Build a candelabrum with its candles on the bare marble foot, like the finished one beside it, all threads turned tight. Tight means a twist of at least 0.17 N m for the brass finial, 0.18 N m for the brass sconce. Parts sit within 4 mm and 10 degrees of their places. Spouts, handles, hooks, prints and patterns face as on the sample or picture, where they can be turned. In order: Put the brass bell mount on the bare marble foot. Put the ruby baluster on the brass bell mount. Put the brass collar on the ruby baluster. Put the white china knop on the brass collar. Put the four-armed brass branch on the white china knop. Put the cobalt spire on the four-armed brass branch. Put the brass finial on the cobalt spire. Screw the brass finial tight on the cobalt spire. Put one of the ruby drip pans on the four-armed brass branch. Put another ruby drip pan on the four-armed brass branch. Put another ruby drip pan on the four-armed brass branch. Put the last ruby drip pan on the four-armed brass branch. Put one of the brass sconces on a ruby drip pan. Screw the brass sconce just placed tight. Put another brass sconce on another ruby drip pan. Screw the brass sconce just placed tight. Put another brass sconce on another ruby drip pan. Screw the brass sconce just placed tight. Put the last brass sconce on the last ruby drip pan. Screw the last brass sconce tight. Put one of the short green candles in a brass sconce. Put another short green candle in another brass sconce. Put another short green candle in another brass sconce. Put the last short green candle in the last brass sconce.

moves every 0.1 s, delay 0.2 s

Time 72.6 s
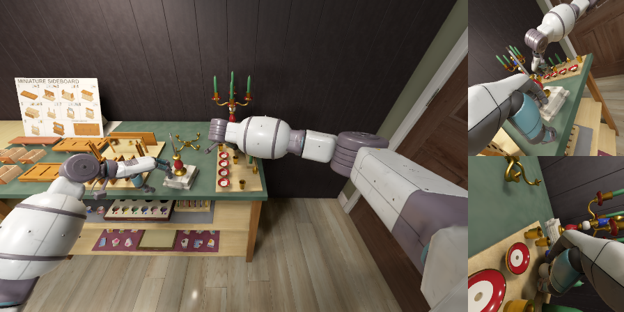C539 R508635428558580518475497597020t522530653i522586655m508554593e587577344 L429630367524594523430533436061t522483653i530401655m506401654e383622234 E476540

Rt500503499i500496499m500500499
Rt501508498i501492498m500500496
Rt501512497i501489497
Rm500500496
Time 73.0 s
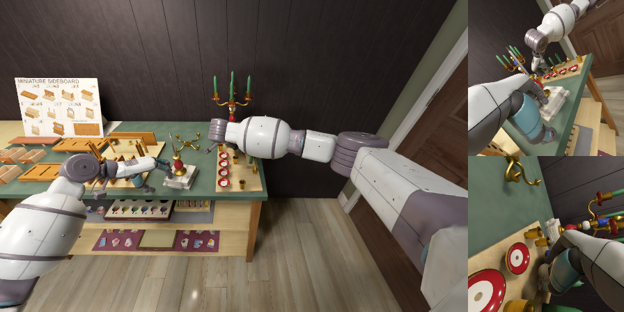C539 R508634428558580518475497597018t521531653i523584655m508554593e587577344 L429630367524594523430533436061t522483653i530402655m506401654e383622234 E476540

Rt501511498i501489498m500500496
Rt501511498m500500496 Lm500502501
Rm500500496
Rm500500496
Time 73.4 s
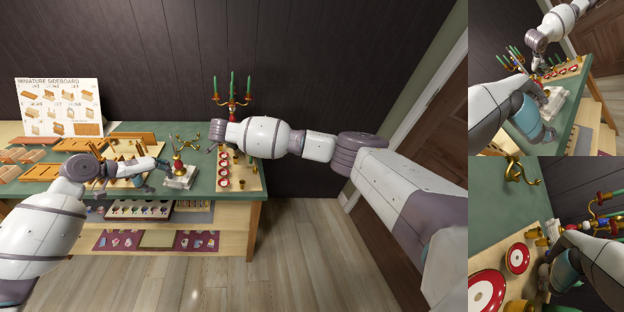C539 R508635428558580518475497597016t521532653i523583654m508554587e587577344 L429630367524594523430533436061t522483653i530401655m506401654e383622234 E476540

hold
Rm500500496
R499496501
R499486500
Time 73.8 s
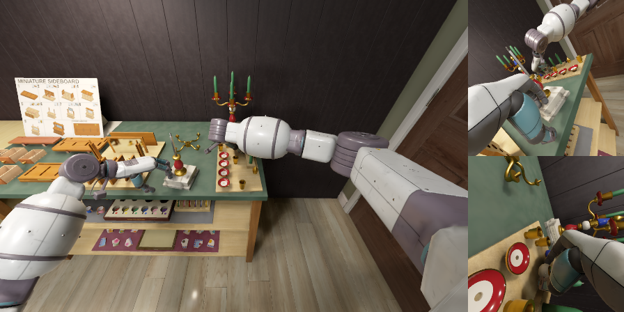C539 R508635428558580518475497597016t521532653i523583655m509555582e587577344 L429630367524594523430533436061t522483653i530401655m506401655e383622234 E476540

R497473499m500501498
R494461496e500483505 Lm500502500
R486456491e494481507
R477455484e487483508
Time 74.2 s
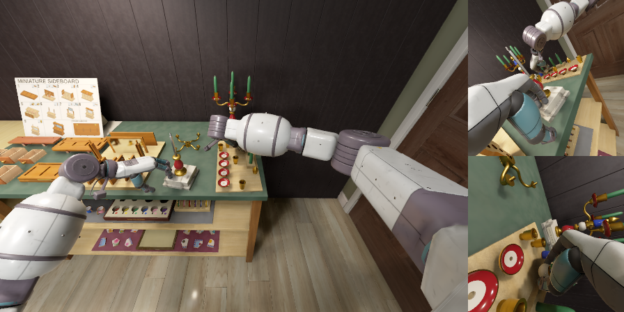C539 R508631428558580518475497597016t521532653i523583655m509555580e588576345 L429630367524594523430533436061t522483653i530401655m506401655e383622234 E476540

R469458478499499499500e481488508
R465460475500498499500e477487509
R463462474500497499500e474486509
R463463474500497500500e474486508 Lm500502500
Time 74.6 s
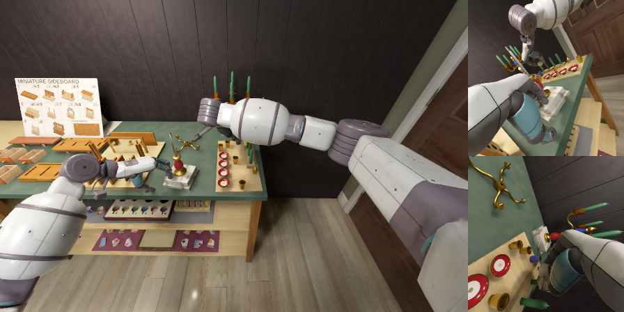C539 R501614423557580518475496597017t521532653i523583655m509556578e584569348 L429630367524594523430533436061t522483653i530401655m506401654e383622234 E476540

R463462474499497500500
R463463474499496500500
R463463474499496499500
R463464473500496499500e469483506
